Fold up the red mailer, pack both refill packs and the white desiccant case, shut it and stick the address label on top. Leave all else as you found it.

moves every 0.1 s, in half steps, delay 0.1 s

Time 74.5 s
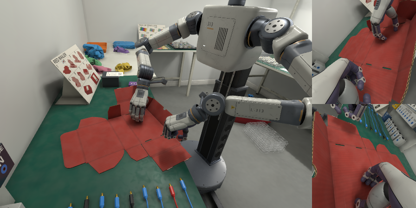C531 R489619417500600500481500402041t515519624i521574626m504575625r488575622l472577609e484556521 L522610370493600501598507484006t516483607i519467585m506456575r490460567l479461560e622547331

L550510530502494500500
Rt504505500 L568514547500492500500
L560518559500488498500e531514512
Rt504506500m501500500e504506501 L522520563500486498500e495540515
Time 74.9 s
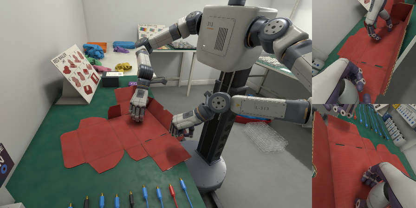C531 R489619417500600500481500402041t515519624i521575625m504574625r488575622l472577609e484556521 L530611376492600501599508487005t516483607i520469583m506456575r490460567l479461560e628547332

Ri500503501 L478514548502482500500
L447504510500482500500
L435496475500480498500
L427490459500480498500
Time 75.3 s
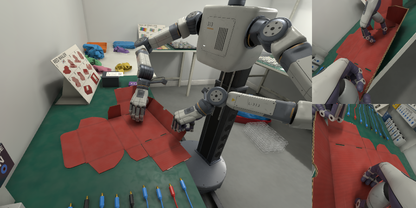C531 R489619417500600500481500402041t515519624i521575625m504574625r488575622l472577609e483555521 L530613385492600500600508498006t516483607i520469583m506456575r490460567l479461560e625555335

L423490468502478500500
L414490490500478500500
Rt505506500 L414494521500480500500
L427496551500486500500e412548538
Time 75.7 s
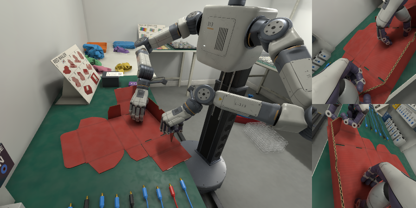C531 R489619417499600500481500402041t514519624i521574625m505574625r488575622l472577609e483555521 L517611380493600500599507512006t516483607i520469583m506456575r490460567l479461560e614561337

L450502570500492500500e425544541
L472508578e443542541
L494516575e461540539
Rt505507501 L506520566e479534535
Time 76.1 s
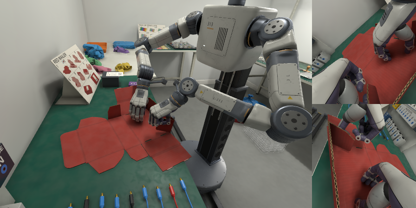C531 R489619417499600500481500402041t515519624i521574625m505574625r488575622l472577609e483555521 L506611393493600499598507519006t515483607i520469583m506456575r490460567l479461560e598571346

L512520553e489526527
L506514527
Rt505506500 L498506500
L488492472500502500500
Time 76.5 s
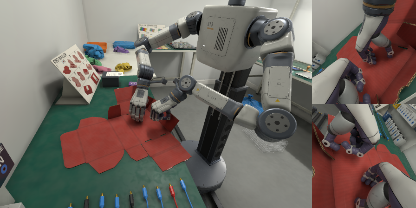C531 R489619417500600501481500402040t515520625i521575626m505574625r488575622l472577609e483555521 L508613402493600499598507518005t515483607i520469583m506456575r490460567l479461560e596574350

Ri500502500 L480482447500506500500
Rt505506499 L478472427500512500500
L478466419500516500500
Rt505505499 L485466421500516500500
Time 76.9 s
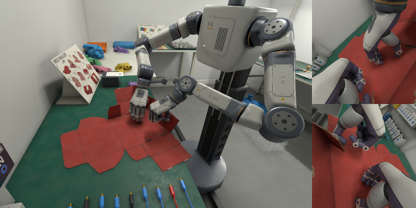C531 R489619417500600501481501402040t515520625i521575625m505574625r488575622l472577609e483555521 L505609392493600499599508513006t516483607i520469583m506456575r490460567l479461560e599567343

L491472439502514500500
Ri500502501 L494484464502510500500
L495496487
hold
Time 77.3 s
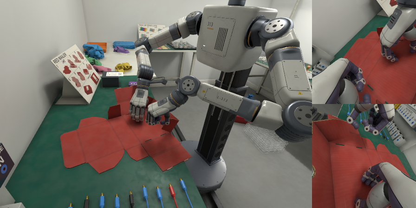C531 R489619417499600500481500402041t515519624i521575625m505574625r488575622l472577609e483555521 L504604383492600500600508505006t516483607i520469583m506456575r490460567l479461560e602561338

Rt505507500
hold
hold
L497506497
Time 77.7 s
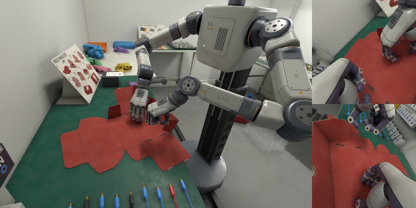C531 R489619417499600500481500402041t515519624i521574626m505574625r488575622l472577609e483555521 L504604383492600500600508505006t516483607i520469583m506456575r490460567l479461560e602561338

L497508497500500498500
Ri500502500
hold
hold
L485512477500510500500
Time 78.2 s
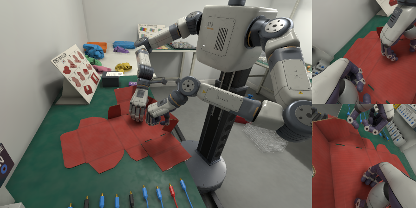C531 R489619417500600500481500402041t515519624i521575625m505574625r488575622l472577609e483555521 L504605383493600499600507505006t516483607i520469583m506456575r490460567l479461560e602561338

Rt506507500 L471526451500522500500
Ri500501501 L454540420500536500500
L447548405502544500500
L443548398502544500500
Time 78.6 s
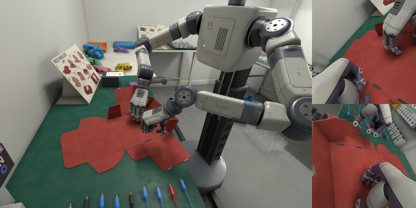C531 R489619417499600500481500402041t515519624i521575625m505574625r488575622l472577609e483555521 L499610373493600500599507488006t516483607i520469583m506456575r490460567l479461560e601558336

L443546400500544500500
L452548420500534502500
L465556444500524502500
L480552474500514502500
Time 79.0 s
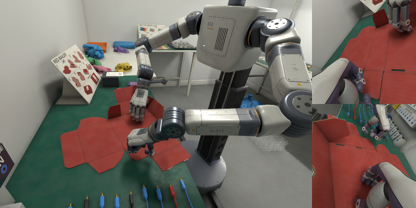C531 R489619417499600500481500402041t515519625i521574626m505574625r488575622l472577609e483555521 L489620356494600503592507462006t516483607i520469583m506456575r490460567l479461560e592554336

Ri500501500 L488536492
L489518506500502500500
Rt506508499 L487510517
L487506517
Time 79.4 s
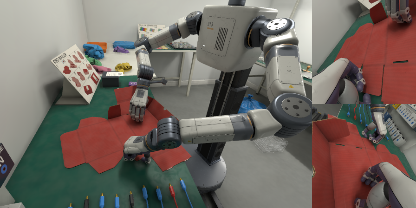C531 R489619417499600500481500402041t515519625i521575625m505574625r488575622l472577609e483555521 L487624355493600503591507459006t515483607i520469583m506456575r490460567l479461560e590557338

L489502515
L490494512
L490486512
L488476513
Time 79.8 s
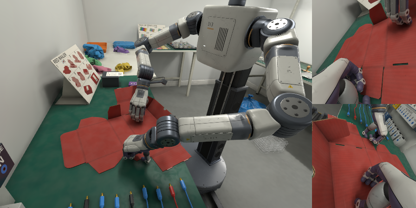C531 R489619417499600500481500402041t515518624i521574625m505574625r488575622l472577609e483555521 L487622356494600502591507459008t513486608i520469583m506456575r490460567l479461560e589556338

Rt506509499i499502500 L487466515e494480491
L484462522
Rt506509499 L479462527
Rm499500500 L477466534
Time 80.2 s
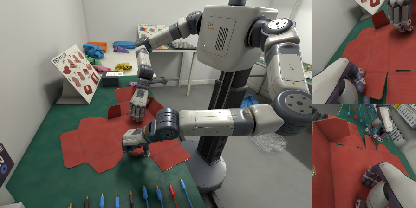C531 R489619417499600500481500402041t515519624i521575625m505574625r488575622l472577609e483555521 L486615358493600502591507459009t512486608i520469583m506456575r490460567l479461560e589552336

Rt506509500i500501501 L472468541
L469474548
Rt507509500 L468484550
L468500548
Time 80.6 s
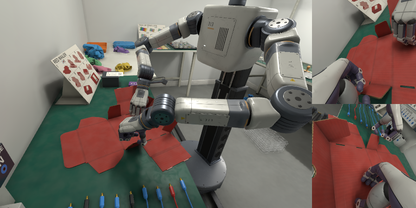C531 R489619417499600500481500402040t515520624i521575626m504574625r488575622l472577609e483555521 L481607365493600503591507459006t514484607i520469583m506456575r490460567l479461560e584550337

L468512548
L468524548
L468536550
Ri500499500 L469542546
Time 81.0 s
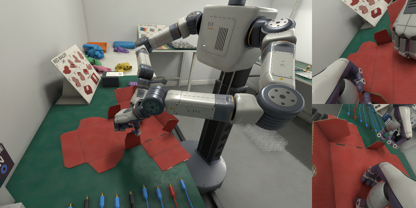C531 R489619417499600500481500402040t515520624i521575626m504574625r488575622l472577609e483555521 L476607374493600503591507459003t517480606i520469583m506456575r490460567l479461560e579552339

L472542539
L474536532
L480540529
L481544525
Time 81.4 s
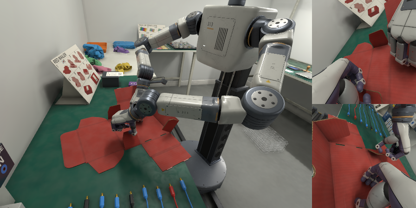C531 R489619417499600500481500402041t515519625i521575625m504574625r488575622l472577609e483555521 L471615382493600503591507459006t516483607i520469583m506456575r490460567l479461560e573557346

L484548520e482514520
Ri500499500 L488538511
hold
Rt506508499 L500498492
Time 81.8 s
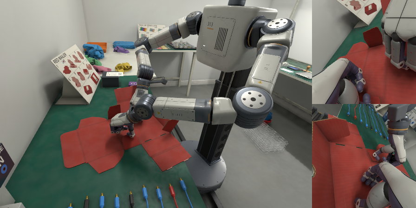C531 R489619417499600500481500402040t515519625i521575625m504574625r488575622l472577609e483555521 L470621385493600503591507459005t516483607i520469583m506456575r490460567l479461560e570558348

L506474482
L517446464
Rt506508499 L531430446
L550440428
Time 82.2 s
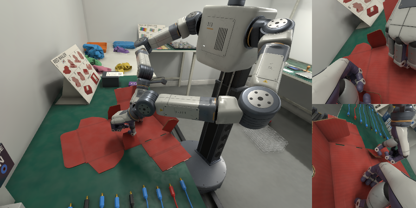C531 R489619417500600500481500402041t515519624i521575625m504574625r488575622l472577609e483555521 L473612380493600503591507459005t516483607i520469583m506456575r490460567l479461560e575554343

L562462417
L564486420
L557498432
Rt506509499 L537502455
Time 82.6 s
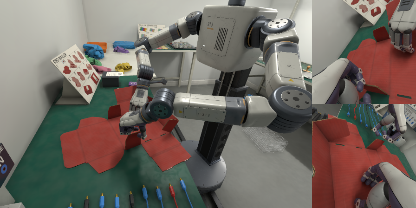C531 R489619417499600500481500402041t515519624i521574625m504574625r488575622l472577609e483555521 L485606366493600503591508459005t516483607i520469583m506456575r490460567l479461560e588550335

L515504476
hold
hold
hold
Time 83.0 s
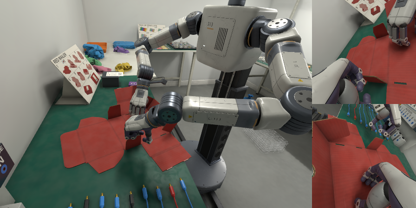C531 R489619417499600500481500402041t515519624i521575625m504574625r488575622l472577609e483555521 L488606363493600503591507459005t516483607i520469583m506456575r490460567l479461560e591550334

L522512487
Ri499498500 L552522476e552490485
L588534462
L607540456
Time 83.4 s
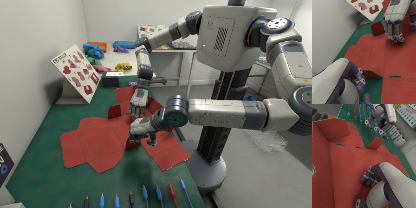C531 R489619417500600500481500402041t515519624i521575625m504574625r488575622l472577609e483555521 L494609361493600503591507459005t516483607i520469583m506456575r490460567l479461560e595549333

L618546452
L614546452
Rt506510500 L590554462
L556558477
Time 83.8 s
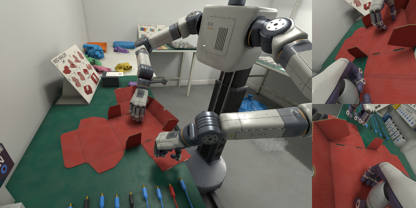C531 R489619417499600500481500402041t515519624i521574625m504574625r488575622l472577609e483555521 L518618351493600503591508459005t516483607i520469583m506456575r490460567l479461560e619545330

L523548491
L502530500
L490514510
L487506515
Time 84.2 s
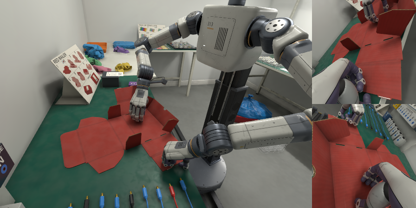C531 R489619417499600500481500402041t515519625i521575625m504574625r488575622l472577609e483555521 L522624351493600503591508459006t516483607i520469583m506456575r490460567l479461560e621546330

L488496513
L491484506
Ri500498500 L495486497
L500498490
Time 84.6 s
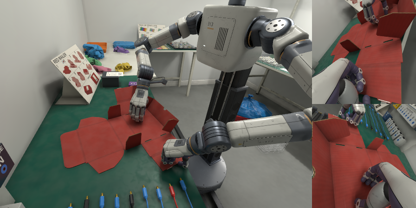C531 R489619417499600501481501402041t515519625i521574625m504574625r488575622l472577609e483555521 L521621352493600503591507459007t514484608i520469583m506456575r490460567l479461560e620546330

L500516490
L497524497
Rt507510498i500498500 L491518506
L488508513e487500499
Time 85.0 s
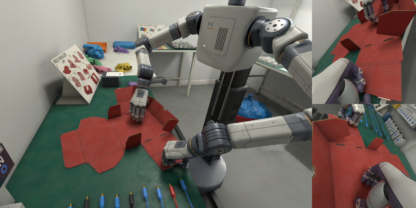C531 R489619417499600500481500402041t515519625i521574625m504574625r488575622l472577609e483555521 L521624351493600503591507459006t516483607i520469583m506456575r490460567l479461560e620547331

L488498513
L490488510
Rt506510499 L490474508
L490460508
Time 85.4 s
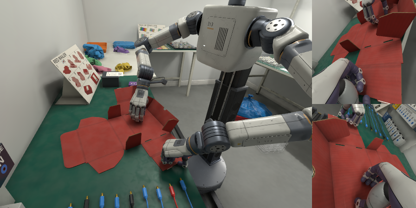C531 R489619416499600500481500402040t516519624i521574625m504574625r488575622l472577609e483555521 L521622352494600503591507459007t513485608i520469583m506456575r490460567l479461560e619546330

L487450513
L483446518
L482444522
L479444527
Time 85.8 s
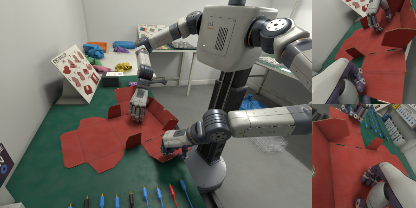C531 R489619417499600500481500402039t516520624i521574625m504574625r488575622l472577609e483555521 L519613354493600503591507459007t514485608i520469583m506456575r490460567l479461560e620543329

Rt505509500i500499501 L475444534
L470444541
Rt504508499 L469448544
Rt504508499 L467454546
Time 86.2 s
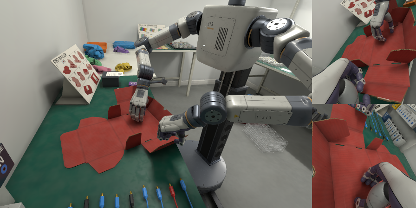C531 R489619417499600499481499402039t516520625i521574626m504574625r488575622l472577609e483555521 L516602361493600503591507459006t514484607i520469583m506456575r490460567l479461560e618541328

L467464546
Ri500500499 L468472548
Rt504507499 L467482546
Rt503507500 L467488546
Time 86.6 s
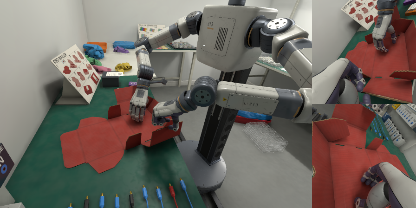C531 R489619417500600500481499402039t516521624i521574625m504574625r488575622l472577609e483555521 L510594370493600503591507459006t515483607i520469583m506456575r490460567l479461560e612542328

L467496546e454510506
Rt503506500 L466502548
L463506553
Ri500499501 L463502553
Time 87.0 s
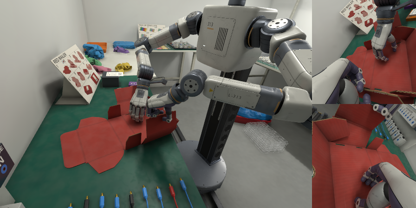C531 R489619417500600501481500402039t516521624i521575625m504574625r488575622l472577609e483555521 L505593380493600503591507459006t515484607i520469583m506456575r490460567l479461560e603544329

Rt503505500 L475472534
L491442504
Rt502505500 L519444457500500500500
L540474428
